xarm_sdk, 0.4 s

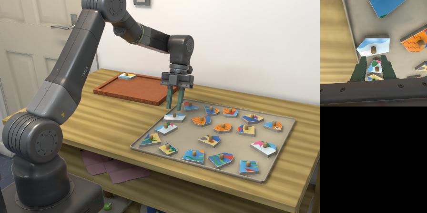R 584 -132 55, -42 -5 -91, 12 -99 0, 28. Base. Camera -525 -791 683, 76 49 -44, 52 -85 -5
arm.set_servo_cartesian([583.7, -132.2, 55.4, 179.9, 25.0, 7.1])
arm.set_gripper_position(219)
base.move(0.0, 0.0, 0.0)

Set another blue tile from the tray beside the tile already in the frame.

arm.set_servo_cartesian([584.4, -132.5, 41.9, 179.9, 25.0, 7.1])
base.move(0.1, -0.1, 0.0)
